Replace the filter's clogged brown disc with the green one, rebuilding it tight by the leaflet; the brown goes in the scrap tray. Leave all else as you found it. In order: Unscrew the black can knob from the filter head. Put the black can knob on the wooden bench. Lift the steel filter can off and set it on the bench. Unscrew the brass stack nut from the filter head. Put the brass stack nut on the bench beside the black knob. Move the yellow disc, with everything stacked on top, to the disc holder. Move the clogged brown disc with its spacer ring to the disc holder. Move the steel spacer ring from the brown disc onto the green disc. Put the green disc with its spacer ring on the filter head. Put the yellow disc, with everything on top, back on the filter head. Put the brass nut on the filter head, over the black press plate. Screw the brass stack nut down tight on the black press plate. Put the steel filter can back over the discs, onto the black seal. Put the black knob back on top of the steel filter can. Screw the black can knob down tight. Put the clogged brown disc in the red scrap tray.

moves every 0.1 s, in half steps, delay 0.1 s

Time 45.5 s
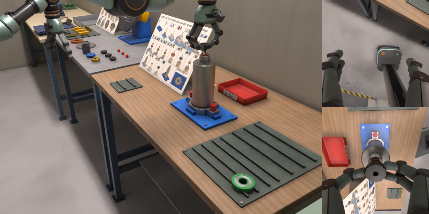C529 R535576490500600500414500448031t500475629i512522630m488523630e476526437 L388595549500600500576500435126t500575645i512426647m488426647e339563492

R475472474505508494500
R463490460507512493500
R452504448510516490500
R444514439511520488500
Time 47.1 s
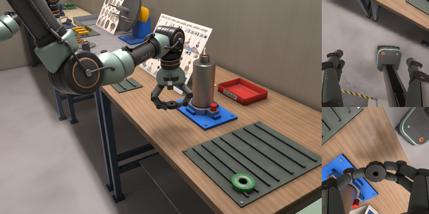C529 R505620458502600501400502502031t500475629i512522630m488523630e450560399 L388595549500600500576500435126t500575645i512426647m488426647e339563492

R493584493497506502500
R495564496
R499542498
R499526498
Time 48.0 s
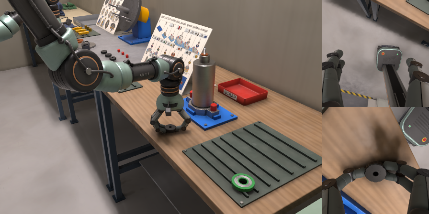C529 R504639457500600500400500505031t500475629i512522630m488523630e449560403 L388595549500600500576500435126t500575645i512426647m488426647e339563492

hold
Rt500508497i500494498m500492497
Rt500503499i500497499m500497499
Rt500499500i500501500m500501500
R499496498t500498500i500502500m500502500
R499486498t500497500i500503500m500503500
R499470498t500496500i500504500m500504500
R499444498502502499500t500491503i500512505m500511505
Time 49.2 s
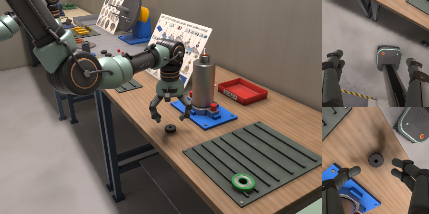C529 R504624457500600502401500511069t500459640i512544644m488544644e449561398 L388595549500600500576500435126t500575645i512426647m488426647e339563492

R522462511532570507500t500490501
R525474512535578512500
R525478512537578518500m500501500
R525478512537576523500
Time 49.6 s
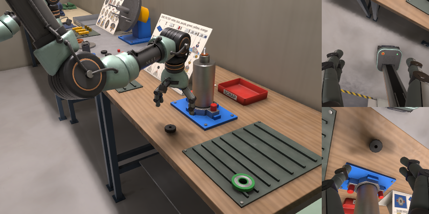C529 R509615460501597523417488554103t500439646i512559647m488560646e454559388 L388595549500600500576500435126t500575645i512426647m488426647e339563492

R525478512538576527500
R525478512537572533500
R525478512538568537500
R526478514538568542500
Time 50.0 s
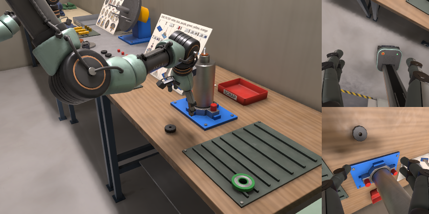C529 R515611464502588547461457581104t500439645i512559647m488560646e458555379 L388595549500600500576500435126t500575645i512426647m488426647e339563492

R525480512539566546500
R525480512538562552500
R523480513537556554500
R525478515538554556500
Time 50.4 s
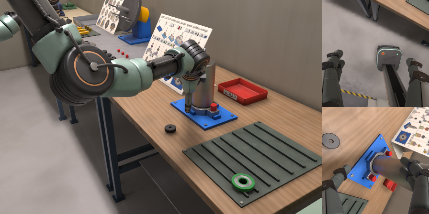C529 R521607467503573569519432571104t500439645i512560647m488560646e461552373 L388595549500600500576500435126t500575645i512426647m488426647e339563492

R525478515538550559500
R525480515539544563500
R526478516540540565500
R525478519539536568500i500505499
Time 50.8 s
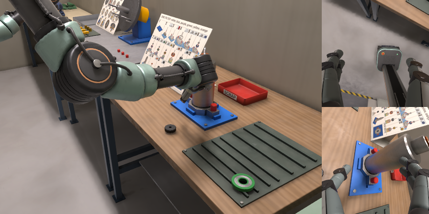C529 R526602470504552585570438535102t500439645i512556647m488560646e462551374 L388595548500600500576500435126t500575645i512426647m488426647e339563492

R522480519539532571500
R522482514536526567500i500501500
R518484512532518561500
R513486508523512545500
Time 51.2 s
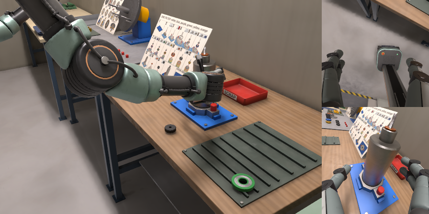C529 R532598474505529596597476502104t500439645i512560647m488560646e465551381 L389595549500600500576500435126t500575645i512426647m488426647e339563492

R506490505514506527500
R499494503506502513500
hold
hold
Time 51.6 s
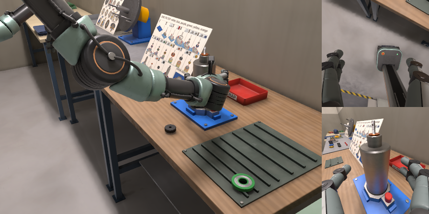C529 R535596476505518598600500495104t500439645i512560647m488560646e467551386 L389595548500600500576500435126t500575645i512426647m488426647e339563492

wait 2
R498498511
R499498527
R502498552
R503498571
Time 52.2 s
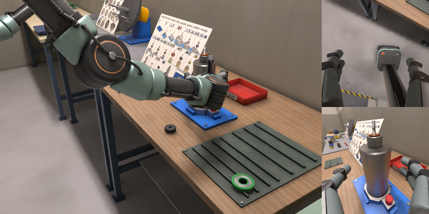C529 R535596478505518598600500495104t500439645i512560647m488560646e467551389 L388595548500600500576500435126t500575645i512426647m488426647e339563492

R501498579
R502500577500502500500
R501498558
R498498536
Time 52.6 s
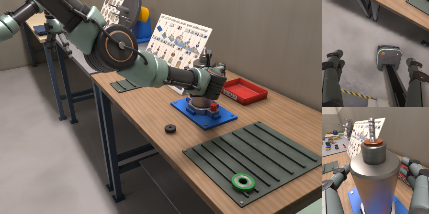C529 R536596494506517598600500494104t500439645i512560647m488560646e470548404 L389595549500600500576500435126t500575645i512426647m488426647e339563492

R497496514
R498496504
hold
hold
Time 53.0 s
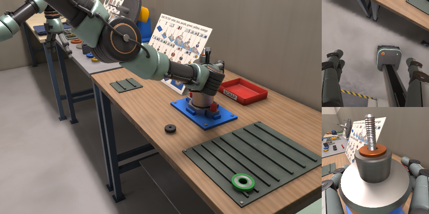C529 R536597499506517598600500494104t500439645i512560647m488560646e471546410 L388595549500600500576500435126t500575645i512426647m488426647e339563492

Rt500510500i500491500m500491500
Rt500527502i500476502m500476502
Rt500530501i500476501
Rt500527500i500479501m500480501
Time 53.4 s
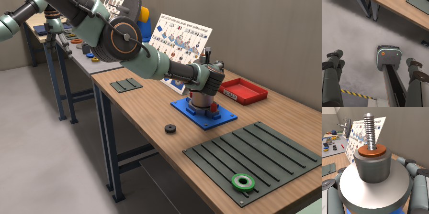C529 R536597500506518598600500494074t500456647i512546648m488546648e472546410 L388595549500600500576500435126t500575645i512426647m488426647e339563492

Rt500526497i500481500m500482500
Rt500528493i500482499m500482499
Rt500530491i500481498m500482499
Rt500531490i500481498m500482498
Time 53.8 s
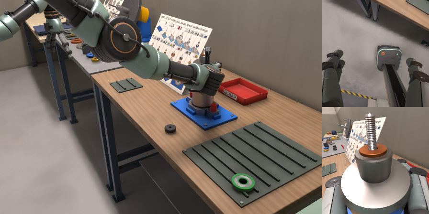C529 R536597500506517598600501494045t500469647i512532648m488530648e471546410 L388595549500600500576500435126t500575645i512426647m488426647e339563492

Rt500531489m500482497
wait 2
R498490497
R498484497
R498472497
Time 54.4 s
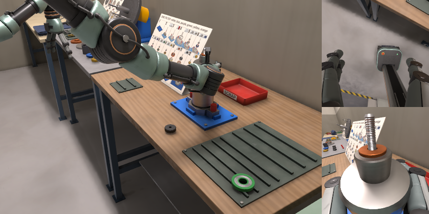C529 R536597499506517598600501493043t500469646i512530648m488528648e471546409 L389595549500600500576500435126t500575645i512426647m488426647e339563492

R499460498
R498446497
R496436498
R496424498499498498500
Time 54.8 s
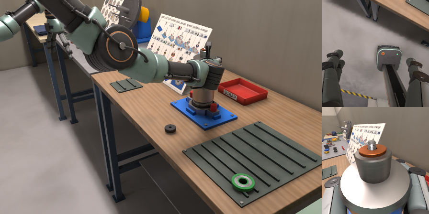C529 R536590499506517598600501494042t500469646i512530648m488528648e469549404 L389595549500600500576500435126t500575645i512426647m488426647e339563492

R499422498
R499412498
R496400498
R493390500
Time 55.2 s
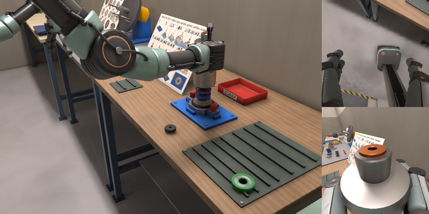C529 R537575499506517598600500494042t500469646i512530648m488528648e468550397 L389595549500600500576500435126t500575645i512426647m488426647e339563492

R494390499
R494390499
R493392500
R486398497
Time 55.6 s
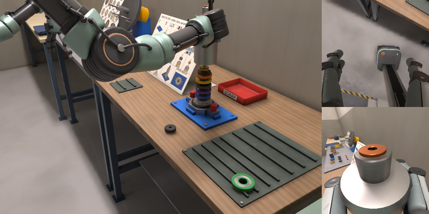C529 R536553499506517598600500494042t500469646i512530648m488528648e471548390 L389595549500600500576500435126t500575645i512426647m488426647e339563492

R476410490497498499500
R457430483497496499500
R440450476499494498500
R420472468497492499500
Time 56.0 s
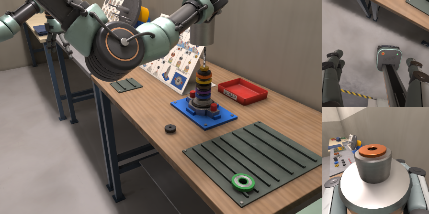C529 R531538497504517599600500496042t500469646i512530648m488528648e474545384 L389595549500600500576500435126t500575645i512426647m488426647e339563492

R406484462497492499500
R399500462497490499500
R402512463499490498500
R414532467500492500500
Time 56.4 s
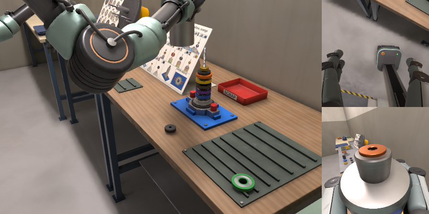C529 R512537490499517599600500501042t500469646i512530648m488528648e471542368 L389595548500600500576500435126t500575645i512426647m488426647e339563492

R426552473498492501500
R448572480497494499500
R464584486
R479594490
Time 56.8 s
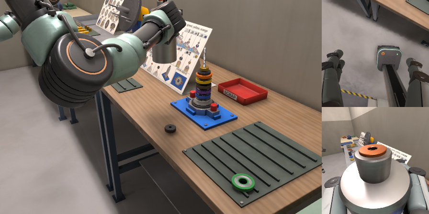C529 R499551485495516599600500505042t500469646i512530648m488527648e463544358 L389595548500600500576500435126t500575645i512426647m488426647e339563492

R487598495497498499500
R493596497
R496596498
R498598497
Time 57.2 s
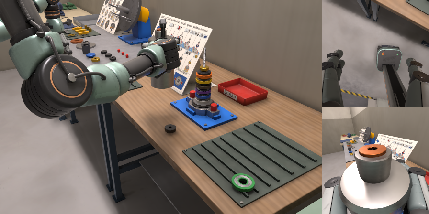C529 R497573484494515599600500506042t500469646i512530648m488527648e451553364 L389595549500600500576500435126t500575645i512426647m488426647e339563492

R496598498
R496590498
R495584496
R496566498
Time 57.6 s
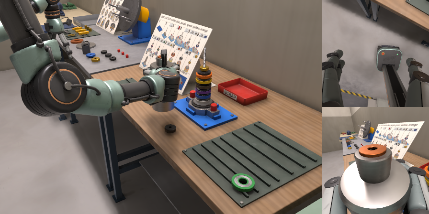C529 R497594484494515599600500506042t500469646i512530648m488527648e446559373 L389595549500600500576500435126t500575645i512426647m488426647e339563492

R496552498
R496530498
R496520498
R496512498
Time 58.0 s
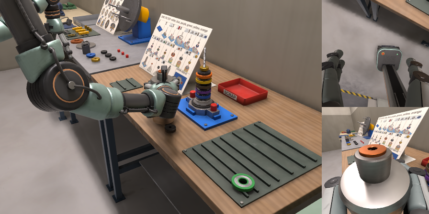C529 R497605484494515599600500506042t500469646i512530648m488527648e445561380 L389595549500600500576500435126t500575645i512426647m488426647e339563492

R496510498
hold
hold
hold
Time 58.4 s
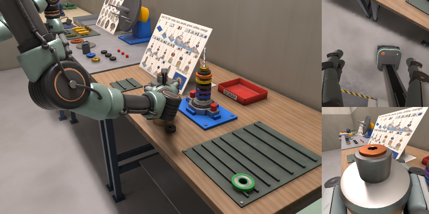C529 R497607484494516599600500506042t500469646i512530648m488527648e446561382 L388595548500600500576500435126t500575645i512426647m488426647e339563492

R498500497
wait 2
Rt500510498i500506500m500506500
Rt500474500i500524500m500524501
Rt500470498i500524500m500524501
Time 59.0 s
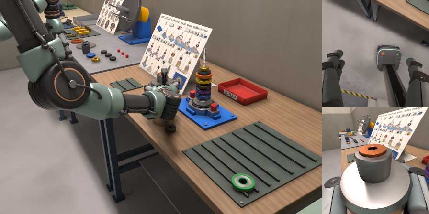C529 R497607484494517598600500506044t500469646i512531648m488529648e446561382 L388595549500600500576500435126t500575645i512426647m488426647e339563492

Rt500469497i500524498m500524499
R497502499t500478496i500524495m500523496
Rt500490499i500514498m500517497
Rt500495501i500506500m500509499
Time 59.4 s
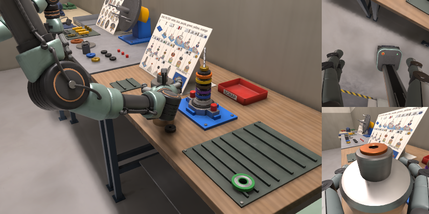C529 R497608484494517598600500506107t500436644i512561646m488558648e446561382 L388595549500600500576500435126t500575645i512426647m488426647e339563492

Rt500498501i500499501m500502500
R499496498t500501501i500497501
Rm500499500
hold
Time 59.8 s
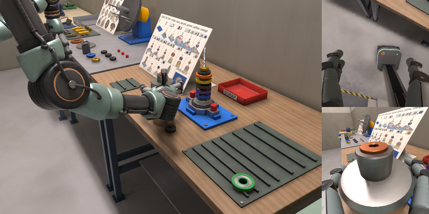C529 R497608484494517598600500506119t500431645i512567646m488567646e446561382 L388595549500600500576500435126t500575645i512426647m488426647e339563492

Rt500501500
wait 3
R498498501
hold
hold
R499498498
hold
R499496491t500508500i500491500m500491500
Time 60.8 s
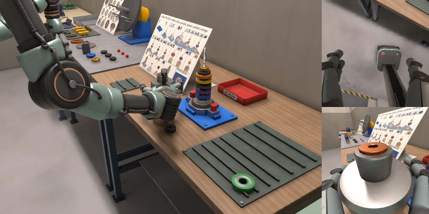C529 R497608485494517598600500506116t500433645i512566646m488566646e446561382 L388595549500600500576500435126t500575645i512426647m488426647e339563492

R499492481t500512500i500487500m500487500
R500486461i500488500m500487500
R503480437t500507500i500488500m500487500
R505476422498500501500t500504500i500487498m500487498
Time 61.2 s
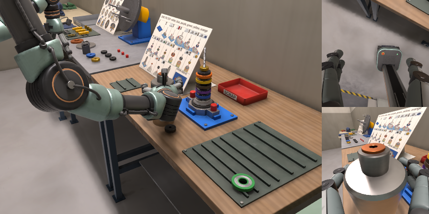C529 R497607480494518598600500506094t500443645i512555646m488555646e446560378 L388595549500600500576500435126t500575645i512426647m488426647e339563492

R507470418498500504500t500505500i500487494m500487493
R509468431493504515500t500507500i500489491m500487488
R512466453482508527500t500509499i500503503m500488487
R512466479478514535500t500509495m500496493
